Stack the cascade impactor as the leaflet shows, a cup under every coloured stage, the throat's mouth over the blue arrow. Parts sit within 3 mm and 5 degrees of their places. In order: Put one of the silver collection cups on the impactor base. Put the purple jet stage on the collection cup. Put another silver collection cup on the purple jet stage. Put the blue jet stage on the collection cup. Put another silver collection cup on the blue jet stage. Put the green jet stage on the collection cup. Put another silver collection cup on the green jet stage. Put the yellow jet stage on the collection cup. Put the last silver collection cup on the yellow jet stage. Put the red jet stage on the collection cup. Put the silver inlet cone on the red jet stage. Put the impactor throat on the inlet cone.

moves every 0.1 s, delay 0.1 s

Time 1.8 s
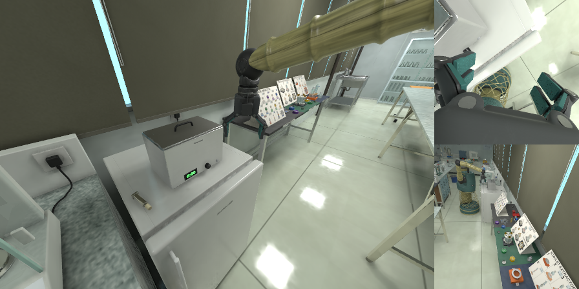C531 R523560368500600499599500487112e601473281

hold
B500500496
B500500487
B500500475
B500500462
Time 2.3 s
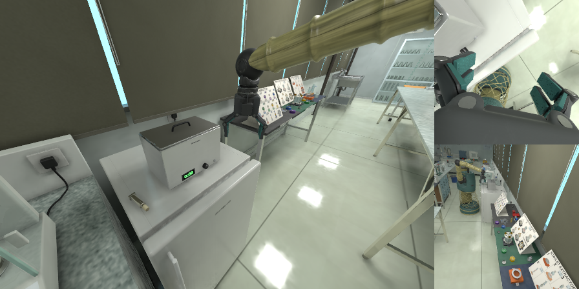C531 R523560368500600499599499487112e601473282

R501500499 B500500450
R502500499 B500500441
B500500433
B500500427
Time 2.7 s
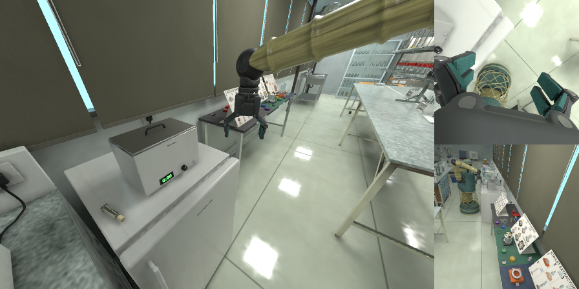C531 R524560368500600499599500487112e600473283

R500499500 B500500424
B500500423
B500500424
B500500428
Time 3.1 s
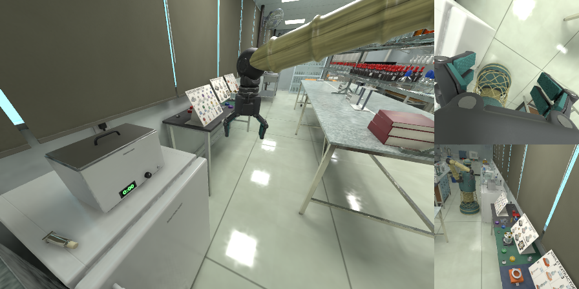C531 R524560368500600499599500487112e599473284

B500500433
B500500441
B500500451
R498500500 B500500462
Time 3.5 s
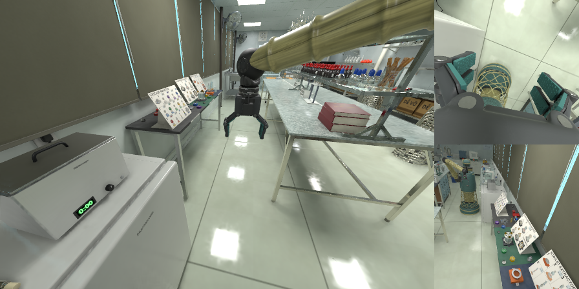C531 R524560368500600499599500487112e600473283

B500500474
B500500487
R498500500
hold
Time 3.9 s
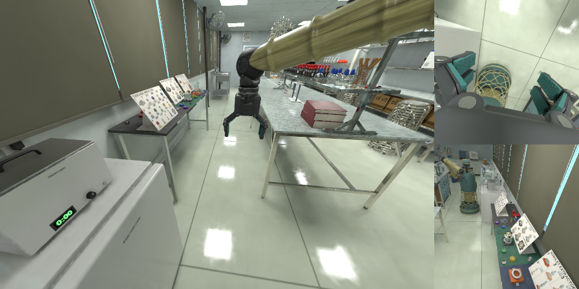C531 R524560368500600499599500487112e601473281

hold
hold
hold
B501500500
B504500500
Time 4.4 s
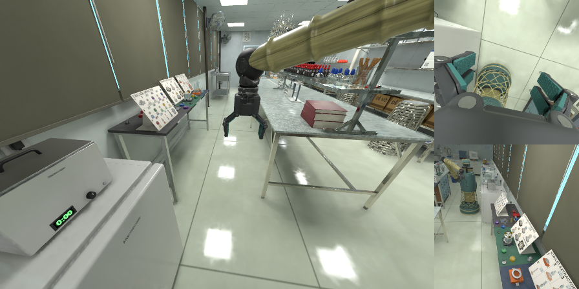C531 R523560368500600499599500487112e601473281

B507500500
B510500500
B514500501
B517500501
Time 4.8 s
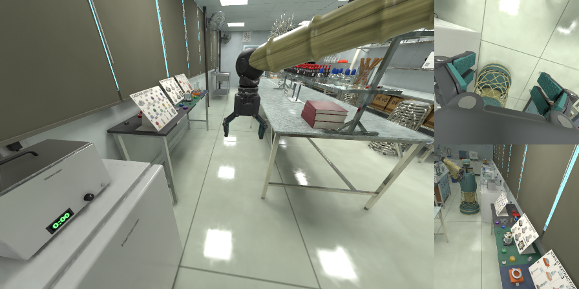C531 R523560368500600499599500487112e601473281

B520500501
B524500501
B528500502
B531500502
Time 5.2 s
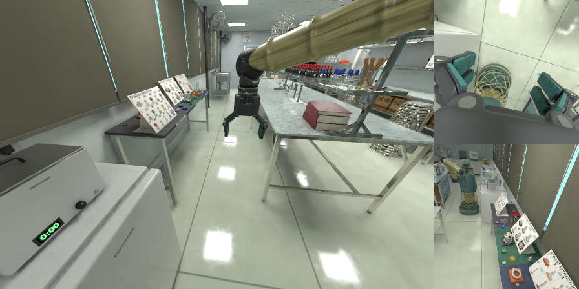C531 R523560368500600500599500487112e601473281

B533500502
B536500502
B540500502
B543500502
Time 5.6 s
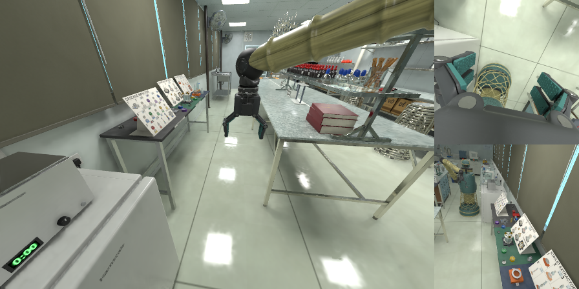C531 R523560368500600500599500487112e601473281

B546500502
B548500503
B551500503
B553500503
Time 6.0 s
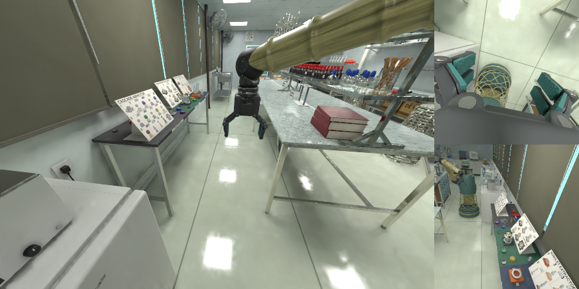C531 R523560368500600500599500487112e601473281

B556500503
B558500503
B560500503
B563500504
